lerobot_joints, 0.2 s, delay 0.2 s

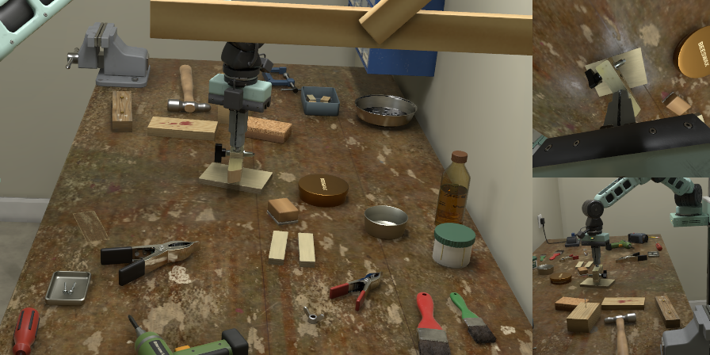R joints -60 61 -32 68 32 60 138, 679 328 997, 0 0 -100, 93 -37 0, 2. Torso joints 789. Camera 622 -1276 1651, 7 91 -41, 100 -5 6
{"j1.pos": -60.2, "j2.pos": 61.2, "j3.pos": -31.6, "j4.pos": 67.7, "j5.pos": 32.4, "j6.pos": 59.6, "j7.pos": 137.8, "grip.pos": 2, "t1.pos": 789.3}

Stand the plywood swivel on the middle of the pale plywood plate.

{"j1.pos": -59.7, "j2.pos": 62.9, "j3.pos": -31.2, "j4.pos": 66.1, "j5.pos": 32.7, "j6.pos": 59.4, "j7.pos": 138.1, "grip.pos": 0, "t1.pos": 789.3}
